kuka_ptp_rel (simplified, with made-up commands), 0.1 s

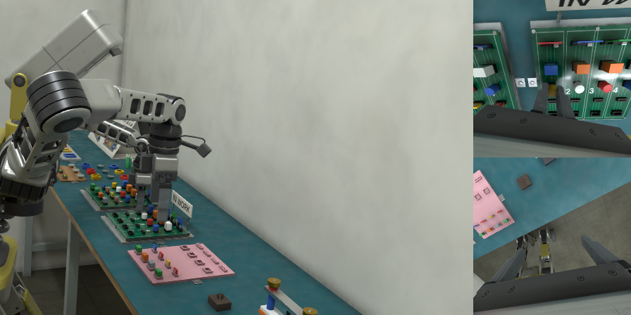R joints -14 131 34 123 -49 81 -133, 322 -243 283, 0 0 -100, 0 -100 0, 110. L joints 100 83 -116 108 -94 75 -156, 366 416 48, 0 0 -100, -3 -100 0, 17. Torso joints 379. Base. Camera 133 -1406 695, 28 93 -24, 96 -26 12

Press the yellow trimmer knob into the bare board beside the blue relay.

L: PTP_REL {A1 -0.25, A2 -0.09, A3 -0.11, A4 -0.11, A5 -0.09, A6 -0.34, A7 0.00}
L: GRIP(0.0)
